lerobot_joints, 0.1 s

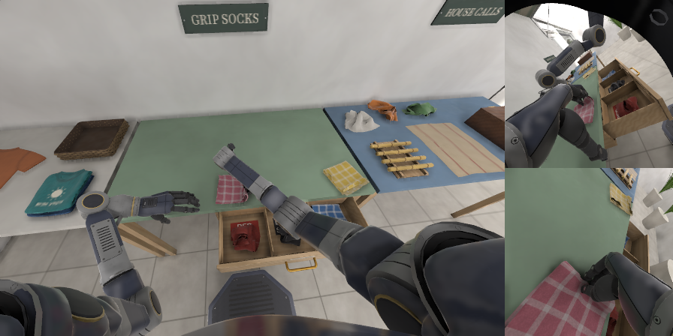R joints -21 46 -24 44 -5 -104 126, 524 -35 817, 0 17 -99, -1 -99 -17, 0, tips 15 37 125, 23 54 127, 2 50 127, -13 47 122, -27 49 110. L joints 57 15 -28 91 73 -115 -86, 369 210 918, 6 -42 -91, -11 90 -42, 96, tips 15 18 120, 21 -108 123, 4 -112 122, -12 -113 118, -28 -110 98. Torso joints 637. Base. Camera 107 -7 1491, 61 -7 -79, -12 -99 0
{"right_j1.pos": -20.6, "right_j2.pos": 45.8, "right_j3.pos": -24.4, "right_j4.pos": 44.2, "right_j5.pos": -4.6, "right_j6.pos": -103.7, "right_j7.pos": 125.6, "right_grip.pos": 0, "right_thumb_x.pos": 15.3, "right_thumb_y.pos": 37.5, "right_thumb_z.pos": 125.4, "right_index_x.pos": 22.6, "right_index_y.pos": 54.0, "right_index_z.pos": 126.6, "right_middle_x.pos": 2.1, "right_middle_y.pos": 50.1, "right_middle_z.pos": 126.9, "right_ring_x.pos": -12.7, "right_ring_y.pos": 47.1, "right_ring_z.pos": 122.0, "right_little_x.pos": -27.4, "right_little_y.pos": 48.8, "right_little_z.pos": 109.6, "left_j1.pos": 57.5, "left_j2.pos": 15.3, "left_j3.pos": -28.3, "left_j4.pos": 91.3, "left_j5.pos": 72.9, "left_j6.pos": -114.9, "left_j7.pos": -86.4, "left_grip.pos": 100, "left_thumb_x.pos": 14.7, "left_thumb_y.pos": 18.3, "left_thumb_z.pos": 119.8, "left_index_x.pos": 20.7, "left_index_y.pos": -107.7, "left_index_z.pos": 123.3, "left_middle_x.pos": 3.7, "left_middle_y.pos": -112.3, "left_middle_z.pos": 121.9, "left_ring_x.pos": -12.4, "left_ring_y.pos": -112.5, "left_ring_z.pos": 118.4, "left_little_x.pos": -27.8, "left_little_y.pos": -109.6, "left_little_z.pos": 98.0, "t1.pos": 637.0, "forward.pos": 0.0, "left.pos": 0.0, "turn_left.pos": 0.0}

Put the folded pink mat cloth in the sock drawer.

{"right_j1.pos": -20.7, "right_j2.pos": 45.9, "right_j3.pos": -24.5, "right_j4.pos": 44.1, "right_j5.pos": -4.8, "right_j6.pos": -104.1, "right_j7.pos": 125.6, "right_grip.pos": 0, "right_thumb_x.pos": 19.5, "right_thumb_y.pos": 73.8, "right_thumb_z.pos": 107.7, "right_index_x.pos": 19.0, "right_index_y.pos": 33.1, "right_index_z.pos": 116.8, "right_middle_x.pos": 4.8, "right_middle_y.pos": 38.7, "right_middle_z.pos": 120.0, "right_ring_x.pos": -12.6, "right_ring_y.pos": 46.8, "right_ring_z.pos": 121.8, "right_little_x.pos": -27.5, "right_little_y.pos": 49.5, "right_little_z.pos": 109.5, "left_j1.pos": 57.5, "left_j2.pos": 15.3, "left_j3.pos": -28.3, "left_j4.pos": 91.3, "left_j5.pos": 72.9, "left_j6.pos": -114.9, "left_j7.pos": -86.3, "left_grip.pos": 100, "left_thumb_x.pos": 14.6, "left_thumb_y.pos": 18.6, "left_thumb_z.pos": 119.4, "left_index_x.pos": 21.0, "left_index_y.pos": -112.0, "left_index_z.pos": 120.4, "left_middle_x.pos": 3.7, "left_middle_y.pos": -112.4, "left_middle_z.pos": 121.9, "left_ring_x.pos": -12.4, "left_ring_y.pos": -113.0, "left_ring_z.pos": 118.6, "left_little_x.pos": -27.8, "left_little_y.pos": -109.7, "left_little_z.pos": 97.9, "t1.pos": 636.7, "forward.pos": 0.1, "left.pos": 0.0, "turn_left.pos": 0.0}
